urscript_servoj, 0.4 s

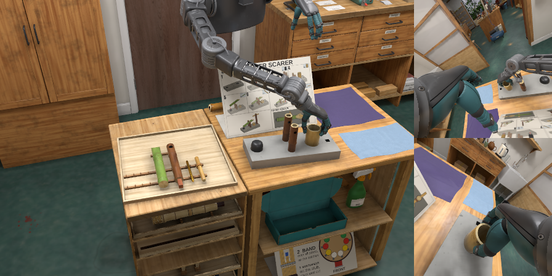R joints 73 20 -83 50 99 -50 -41, 700 -94 829, 1 -1 -100, 50 86 -1, 48, tips 16 14 125, 21 77 126, 4 78 125, -12 70 121. L joints 99 18 -72 100 64 -103 76, 509 -24 1160, 0 0 -100, -100 0 0, 96, tips 15 12 123, 21 -106 124, 4 -106 125, -13 -107 122. Torso joints 384. Base. Camera 1637 -1176 1786, -69 43 -58, 54 84 -2
servoj([1.2730, 0.3547, -1.4419, 0.8644, 1.7345, -0.8712, -0.7082]) # right
rq_move(126) # right
set_thumb([0.016, 0.014, 0.125]) # right
set_index([0.021, 0.077, 0.126]) # right
set_middle([0.004, 0.078, 0.125]) # right
set_ring([-0.012, 0.070, 0.121]) # right
servoj([1.7199, 0.3076, -1.2480, 1.7538, 1.1253, -1.7955, 1.3183]) # left
rq_move(0) # left
set_thumb([0.015, 0.012, 0.123]) # left
set_index([0.021, -0.106, 0.124]) # left
set_middle([0.004, -0.106, 0.125]) # left
set_ring([-0.013, -0.107, 0.122]) # left
set_torso([0.384])
set_base([0.000, 0.000, 0.0000])

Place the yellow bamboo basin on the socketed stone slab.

servoj([1.2670, 0.3397, -1.4643, 0.8329, 1.7629, -0.8509, -0.7361]) # right
rq_move(166) # right
set_thumb([0.017, 0.032, 0.122]) # right
set_index([0.020, 0.064, 0.124]) # right
set_middle([0.005, 0.072, 0.124]) # right
set_ring([-0.012, 0.069, 0.121]) # right
servoj([1.7167, 0.3087, -1.2504, 1.7566, 1.1224, -1.7931, 1.3203]) # left
set_torso([0.387])
